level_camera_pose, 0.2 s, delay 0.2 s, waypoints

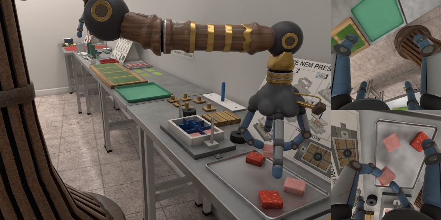R 273 352 666, 1 100 0, -97 1 25, 37, tips 0 -28 163, 127 0 171, 0 29 163, -129 0 171. L -318 99 1428, 0 100 0, 63 0 -77, 195, tips 0 110 179, 110 0 179, 0 -110 179, -110 0 179. Base. Camera 424, -1 34 94, 100 2 0
R568588416501600500403501525037t500500500i500500500m500500500r500500500 L421525607500600500563500423195t500500500i500500500m500500500r500500500 B500500500

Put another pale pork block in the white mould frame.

R558575433500600500411500545022t500504498i494500503m500494496r497500498 L420525607500600500563500423195 B499500500
